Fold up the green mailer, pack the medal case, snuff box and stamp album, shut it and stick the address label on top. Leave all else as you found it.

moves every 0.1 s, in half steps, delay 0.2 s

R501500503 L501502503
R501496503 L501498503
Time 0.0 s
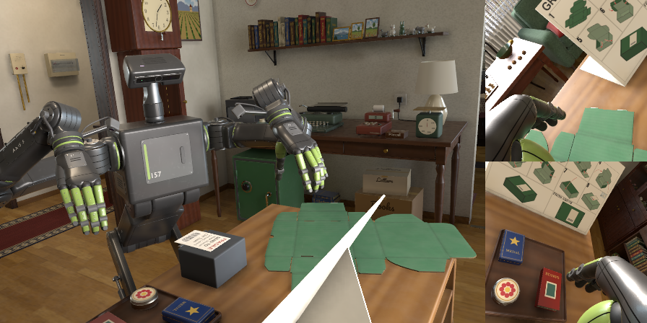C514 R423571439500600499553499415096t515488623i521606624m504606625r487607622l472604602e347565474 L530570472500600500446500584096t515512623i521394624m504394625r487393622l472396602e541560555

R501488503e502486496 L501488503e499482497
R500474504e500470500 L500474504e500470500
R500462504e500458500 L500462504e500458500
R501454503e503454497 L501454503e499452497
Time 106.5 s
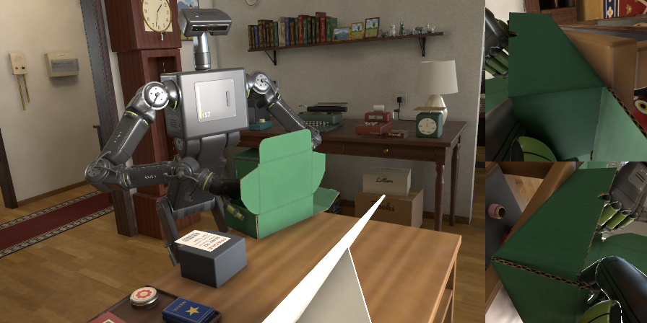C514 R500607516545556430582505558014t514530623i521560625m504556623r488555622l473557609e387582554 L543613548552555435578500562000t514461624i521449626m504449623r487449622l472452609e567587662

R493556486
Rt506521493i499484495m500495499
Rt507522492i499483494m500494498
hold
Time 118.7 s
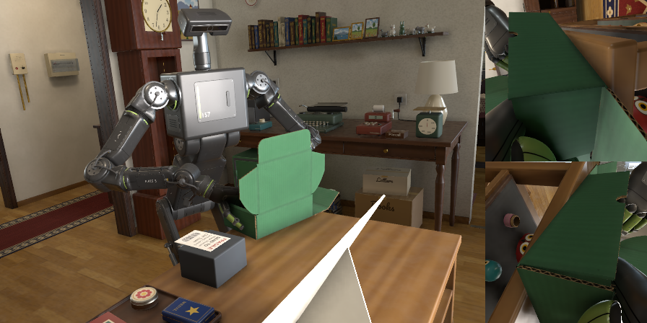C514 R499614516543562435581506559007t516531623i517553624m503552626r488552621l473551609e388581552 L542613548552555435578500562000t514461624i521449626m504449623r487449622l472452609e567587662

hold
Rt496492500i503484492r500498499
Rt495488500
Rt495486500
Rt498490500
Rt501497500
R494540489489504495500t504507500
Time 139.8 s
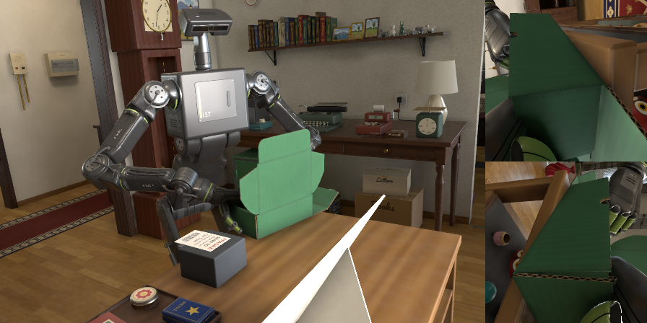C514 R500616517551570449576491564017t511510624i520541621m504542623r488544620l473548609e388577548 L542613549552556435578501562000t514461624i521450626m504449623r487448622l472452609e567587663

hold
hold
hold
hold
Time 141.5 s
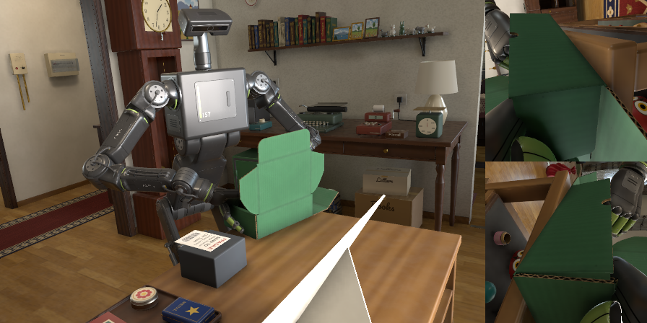C514 R500616517551569448576493565008t512517624i520540621m504541623r488543620l473548609e388577548 L542613549552556435578501562000t514461624i521450626m504448623r487448622l472452609e567587662

Rt502502501
Rt503502501
Rt504504500
hold
Rt502499500i501509504m498509506r500507501l499506500
Rt501496500i501515506m499514507
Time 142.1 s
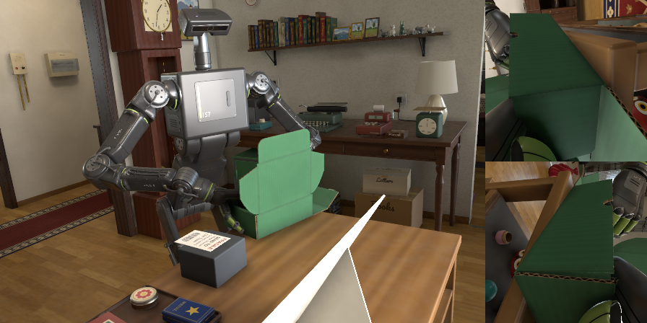C514 R500616517550569448576494565006t516519624i520540621m504541623r488543620l473548609e389577548 L542613549552556435578501562000t514461624i521450626m504448623r487448622l472452609e567587662

Rt501494500i500515505m500514506r500507500l499506500
Rt500497500i500512503m500507501r500508501l500506500
R500506494502500501500i501505501m499501500 L500504494
Ri501505501
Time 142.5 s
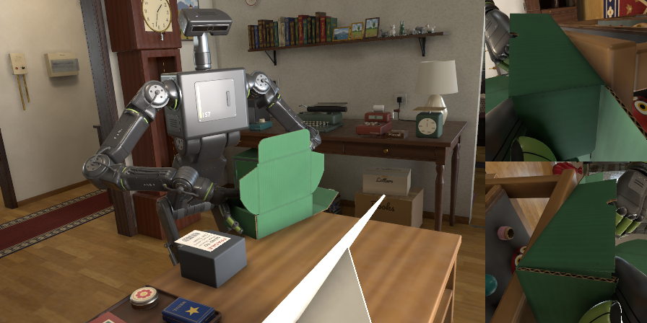C514 R500615517550566445575498566024t517515624i521553626m504555629r488550620l472555609e388577548 L542613549552556435578501562000t514461624i521450626m504448623r487448622l472452609e567587662

hold
L500510504
hold
hold
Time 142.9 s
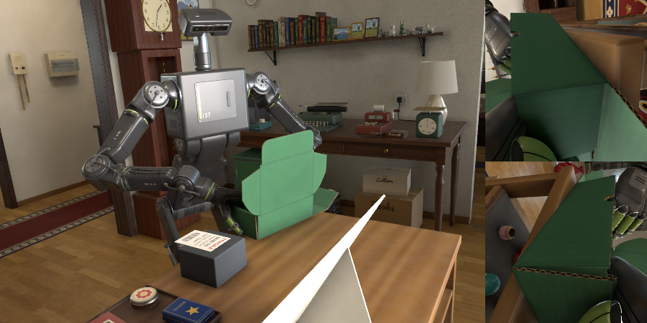C514 R500615515548570447576497565025t517515624i521555627m502555629r488556621l472558609e389577546 L542612547552556435578500562000t515461624i521449626m504448623r487448622l472452609e567587662

hold
hold
hold
Lt503477490i498514494m500504498r500502499l501500500
Lt501496499i500502499m500501500r500501500l501500500
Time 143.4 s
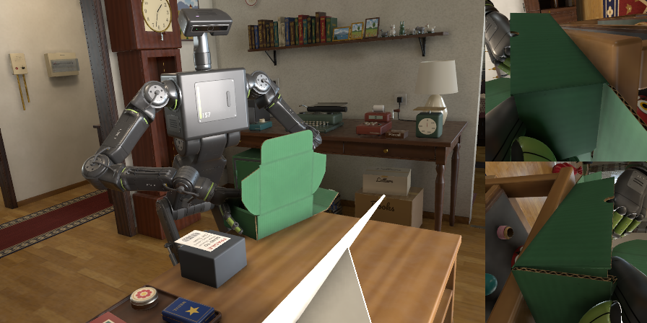C514 R500615516550568446575497566025t517515624i521555627m502555629r488556621l472558609e389577547 L542613548552555435578500562000t515461624i521449626m504448623r487448622l472452609e567587662

L501512503t500502500i501498500m500498500r500498500l500498500
L501512503t501504500i501497500m500496500r500496500l500497500
L501514503t501506500i500491500m500493500r500495499l501491500
Lt501506500i500490500m500493501r500493500l501488500
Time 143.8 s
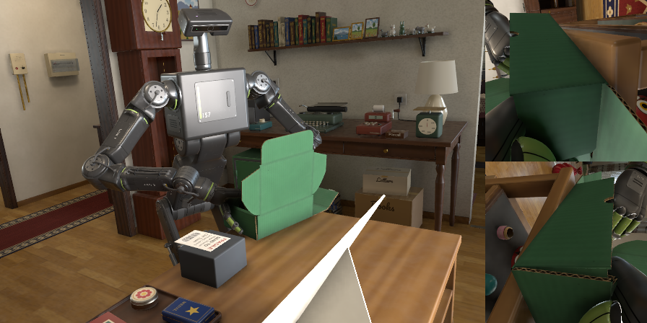C514 R500615516550568446575497566025t517515624i521555627m502555629r488556621l472558609e389577547 L542613548552555435578500562001t514463624i521447626m504447624r487447622l471450609e567587662

L502512501i500494500m500497501
Lt501500500m500499501r501497500l501494500
L503514499t500498500i500501500
L505516498
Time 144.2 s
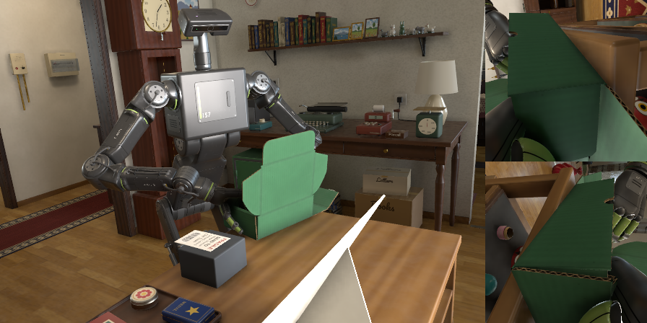C514 R500615516550568446575497566025t517515624i521555627m502555629r488556621l472558609e389577547 L543613548551556435578500562015t515469624i521438626m504440624r487439622l472438609e567587662

L505516498
L505516498
L505516498
hold
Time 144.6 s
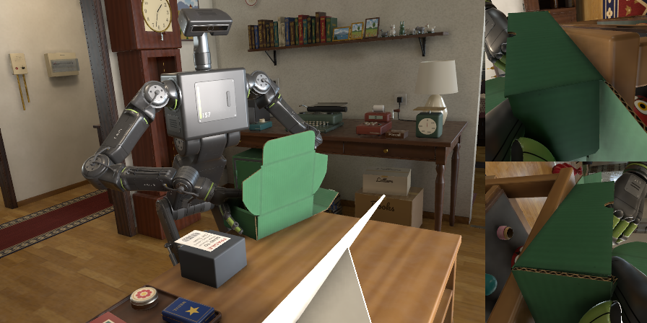C514 R500615516550568446575497566025t517515624i521555627m502555629r488556621l472558609e389577547 L543614547551557435578501562013t515467624i521439626m504440625r488439621l473437609e568587661

hold
L501514503
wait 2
Li500502499r500501500l500501500
Li500507499m500504500r500504500l500504500
Li500506500r500504500l500504500
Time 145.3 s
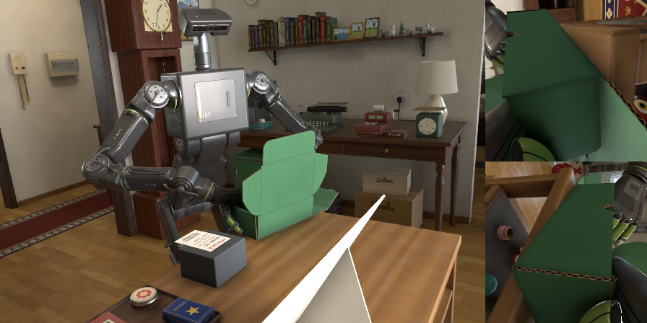C514 R500615516550568446575497566025t517515624i521555627m502555629r488556621l472558609e389577547 L544614546551557436578501562013t515467624i521439626m504440625r488439621l473437609e568586660

Lm500504500r500505500l500505500
Li500505500m500504500r500505500l500505500
Lm500504500r500505500l500505500
Lm500504500r500504500l500504500
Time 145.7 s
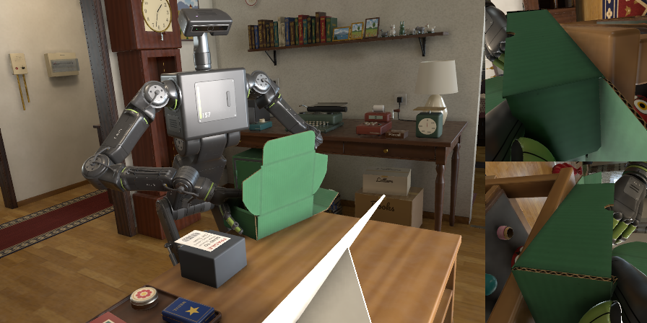C514 R500615516550568446575497566025t517515624i521555627m502555629r488556621l472558609e389577547 L544614546551557436578501562008t515467624i521445626m504444625r488444622l473442609e568586660

Lt501495499i500502499m500500499r500505500l500505500
Lt502483495i499507497m500502499
Lt503472488i499513493m500505497
Lt504467483i498517491m500507496r501506497
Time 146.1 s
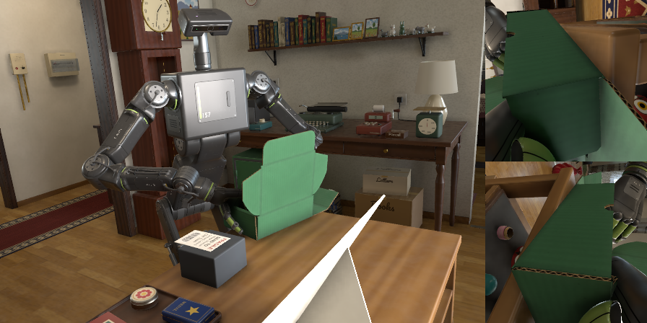C514 R500615516550568446575497566025t517515624i521555627m502555629r488556621l472558609e389577547 L544614546551557436578501562002t515466624i521450625m504448624r488449622l472448609e568586660

Lt504469484r501508496l501502499
Lt504469485i496519491m501507497
L502514505498498499500
L502516505500498500500
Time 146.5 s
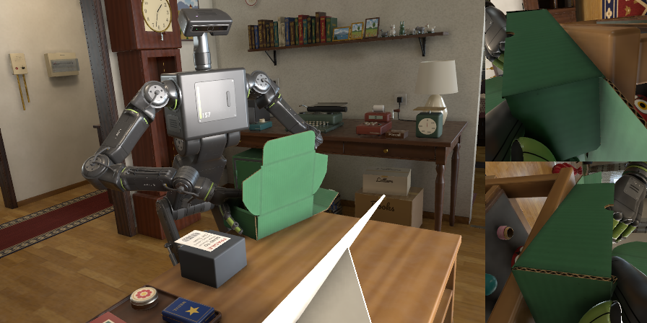C514 R500615516550568446575497566025t517515624i521555627m502555629r488556621l472558609e389577547 L544614546551557435579500562000t515462623i523450625m504449623r487450622l472449609e568586660

L502518505500498500500t504469484
L501520507502498501500
L501522507504498502500
L501524507503498503500
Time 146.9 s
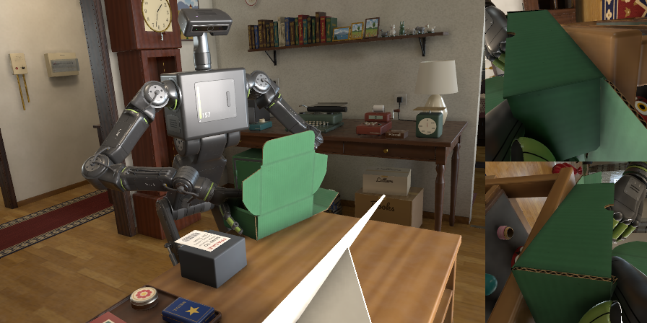C514 R500615516550568446575497566025t517515624i521555627m502555629r488556621l472558609e389577547 L543615546550559436578501562000t515462623i521451625m505450624r487450622l472450609e568586660

L501524507503498503500
hold
hold
Rt498514499i499489497m502490495r500493500l500493500
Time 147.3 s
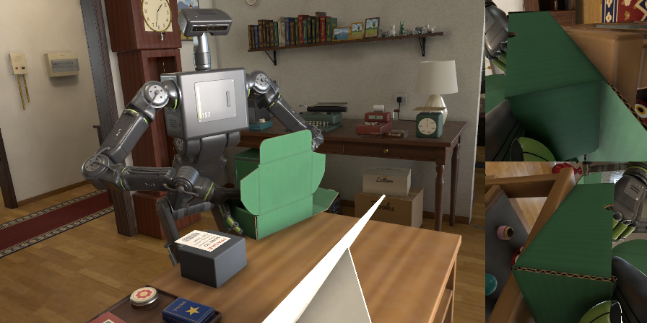C514 R500615516550568446575497566025t517515624i521555627m502555629r488556621l472558609e389577547 L543615546549560437579501562000t514463623i521451625m505450624r487450622l473450609e569586660

R499506502t500528495i499482494m502486493r500491500l500491500
Rt502537489i498478490m502485492
R498504504t503537486
Rt504538485 Lt506468484i498519490m500505497r502507497l499501500
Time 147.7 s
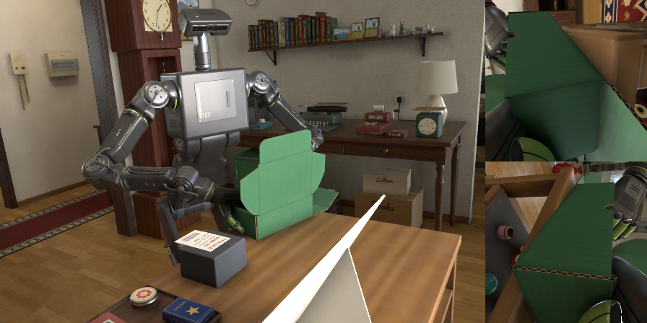C514 R500615516549568446576497565006t516523624i521543623m504544624r488549622l472551609e389577547 L543615546549560437579501562000t514463623i521451625m505450624r487450622l473450609e569586659

R500502504l500499500
Ri498487493
Rm499492495
hold
hold
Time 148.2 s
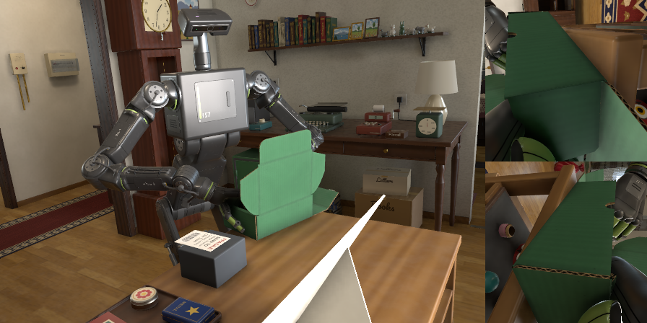C514 R500615515548568445576498564004t516525624i521544623m506544624r488547621l472549609e389577547 L543615546549561437579501562000t514462623i520451625m504450624r487450622l472450609e569586659

hold
hold
Rt504536485i498488493
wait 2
R501502507500496496500i498488494m500491494
R501506507
R502512505
R502518505t505536485i498489494m501492495
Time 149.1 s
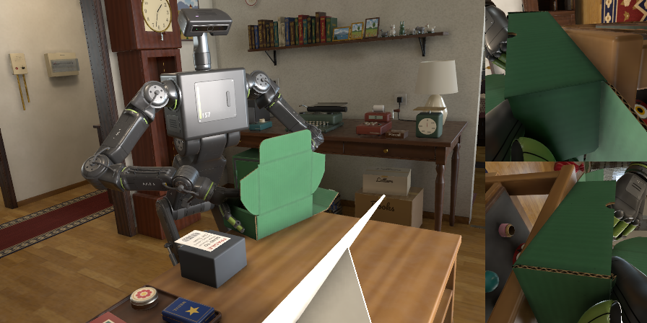C514 R500615515548568445576498564004t516526624i521544623m504544624r488547621l472549609e388577547 L543615546549561437579501562000t514462623i520451625m504450624r487450622l472450609e569586659

R502524505
R502528505
R502534505t503536486i498484492
R502536505
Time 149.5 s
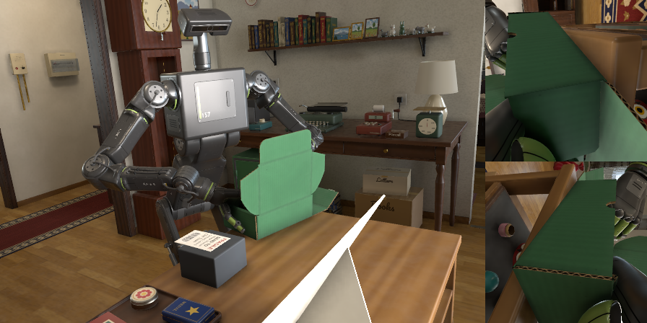C514 R500615515548568445577498564004t516526624i520544623m506544624r488547621l472549609e389577547 L543615546549561437579501562000t514462623i520451625m504450624r487450622l472450609e569586659

R502538505
hold
hold
Rt499511498
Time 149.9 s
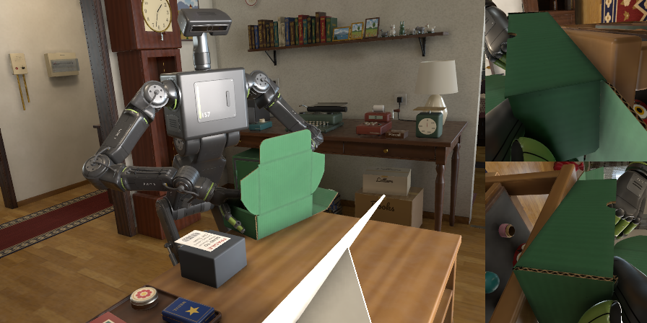C514 R500616515548569445577498564003t515525624i520543623m506544624r488547621l472549609e389577547 L543615547549561437578501562000t514462623i520451625m504450624r487450622l472450609e569586659

Rt496494500
R501538503t496492500
hold
Rt500500499
Rt503506500m500497498
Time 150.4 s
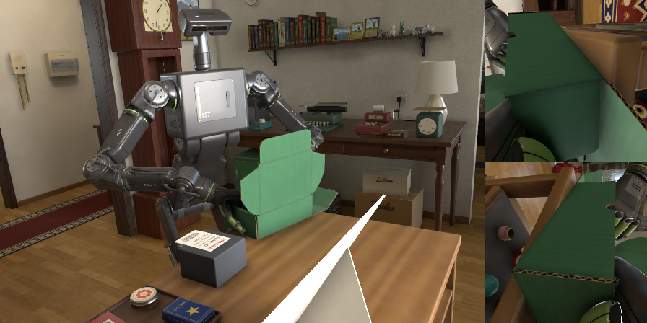C514 R501616516549569447576496565007t512519624i520540621m505541622r488547621l472549609e390577547 L543615547549561437578501562000t514462623i520451625m504450624r487450622l472450609e569586659

hold
hold
hold
Rt500492500i499491495
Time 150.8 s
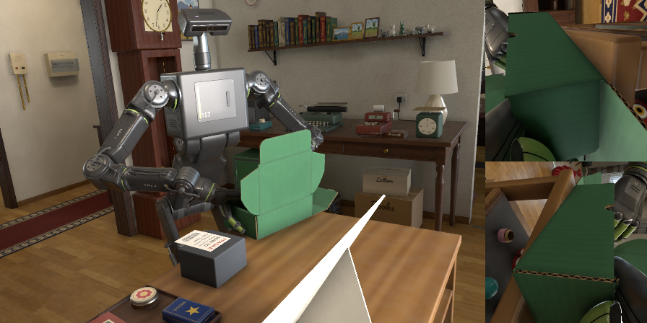C514 R501616516550569448575496566006t512518624i520539621m505540622r488547621l472549609e390577546 L543615547549561437578501562000t514462623i520451625m504450624r487450622l472450609e569586659

Rt497479500 Lt506469485i499520490l500502499
Rt496478499
Rt495478497
Rt495480495
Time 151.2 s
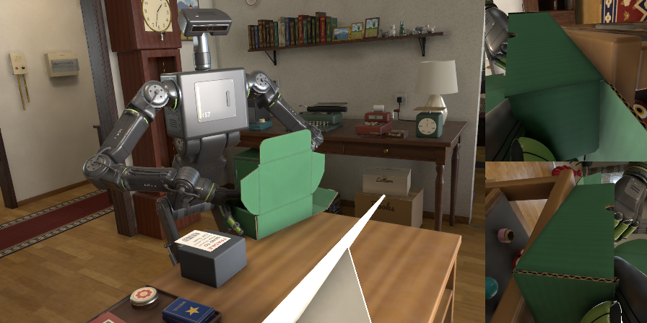C514 R501616516550570448575496566020t511505625i520539621m504540622r488547621l472549609e390577546 L543615547549561437578501562000t514462623i520451625m504450624r487450622l472450609e569586659

Rt499483494
Rt503486494
Rt505493497
hold
